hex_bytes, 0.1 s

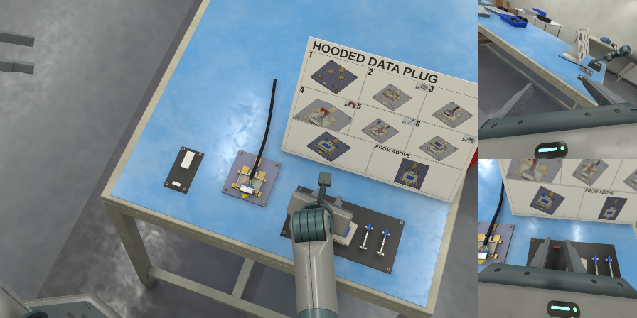R 211 1311 581, 26 77 58, 91 0 -41, 36. L -476 1165 876, 92 38 8, 25 -43 -87, 128. Base. Camera 2102, 0 89 46, 100 -1 0

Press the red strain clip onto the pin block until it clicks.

7DD7FB82E800800800B78800800800800800800000800800800
